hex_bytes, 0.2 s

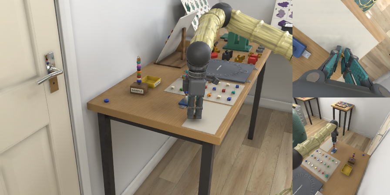R 177 536 980, 0 100 0, -7 0 -100, 11. Base. Camera 569, 0 43 90, 100 1 0

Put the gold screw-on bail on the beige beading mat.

7FF7FC85F8098057FEB1D800800800
